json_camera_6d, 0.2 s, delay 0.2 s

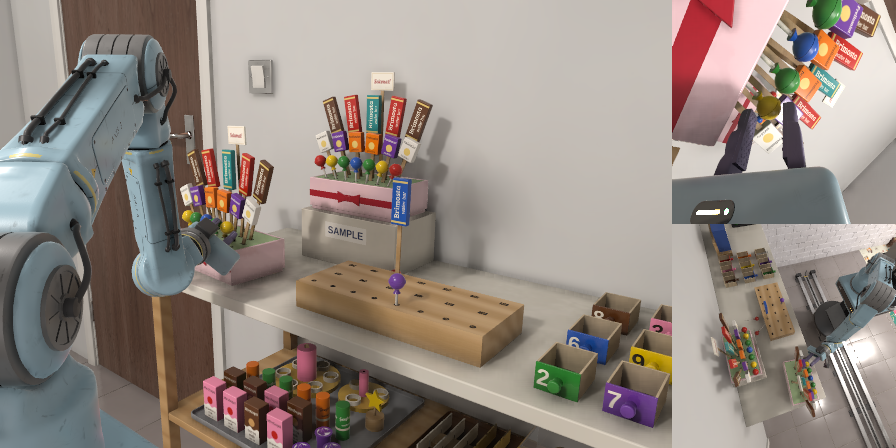R -230 3 1108, 27 -37 89, -78 -63 -3, 30. Base. Camera 391, 1 -97 -25
{"arm": {"position": [-0.230, 0.003, 1.108], "rotation": [-0.566, 0.685, 0.460, -0.780, -0.625, -0.029], "gripper": 0.030}, "base": [0.000, 0.000, 0.000]}

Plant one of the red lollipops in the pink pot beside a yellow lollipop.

{"arm": {"position": [-0.222, 0.010, 1.056], "rotation": [-0.564, 0.728, 0.390, -0.756, -0.645, 0.111], "gripper": 0.030}, "base": [0.000, 0.000, 0.000]}
